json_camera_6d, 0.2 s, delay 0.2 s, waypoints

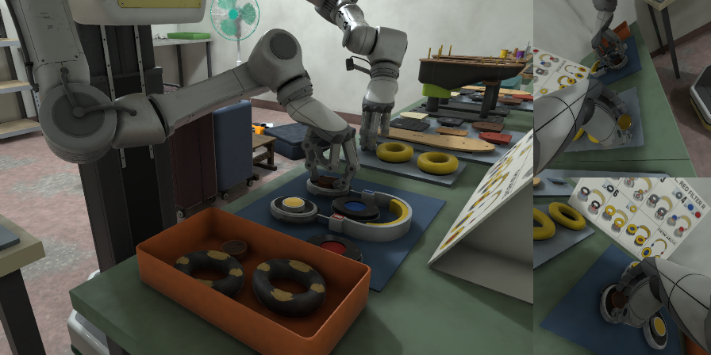R 112 -2 715, 1 92 39, 79 23 -56, 34, tips 14 25 134, 25 76 135, 7 75 135, -10 43 72. L 239 -84 915, 0 92 39, 30 -37 88, 32, tips 15 -27 134, 25 -75 135, 7 -76 135, -11 -43 71. Base. Camera 310, 0 -92 -39
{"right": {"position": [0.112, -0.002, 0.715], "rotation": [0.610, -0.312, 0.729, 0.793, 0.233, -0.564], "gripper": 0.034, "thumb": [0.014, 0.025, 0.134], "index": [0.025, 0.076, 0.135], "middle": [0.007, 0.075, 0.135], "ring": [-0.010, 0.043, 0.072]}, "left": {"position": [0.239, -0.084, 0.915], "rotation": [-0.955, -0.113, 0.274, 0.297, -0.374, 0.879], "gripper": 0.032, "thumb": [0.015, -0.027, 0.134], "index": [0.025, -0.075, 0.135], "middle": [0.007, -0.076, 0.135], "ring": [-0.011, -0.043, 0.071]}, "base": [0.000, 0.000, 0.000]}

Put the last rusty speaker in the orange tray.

{"right": {"position": [0.112, 0.000, 0.715], "rotation": [0.610, -0.311, 0.729, 0.792, 0.236, -0.563], "gripper": 0.016, "thumb": [0.015, 0.033, 0.133], "index": [0.025, 0.072, 0.135], "middle": [0.007, 0.072, 0.135], "ring": [-0.010, 0.043, 0.070]}, "left": {"position": [0.239, -0.084, 0.915], "rotation": [-0.955, -0.111, 0.275, 0.296, -0.375, 0.878], "gripper": 0.016, "thumb": [0.015, -0.038, 0.131], "index": [0.025, -0.071, 0.135], "middle": [0.006, -0.071, 0.134], "ring": [-0.011, -0.043, 0.068]}, "base": [0.000, -0.001, 0.001]}
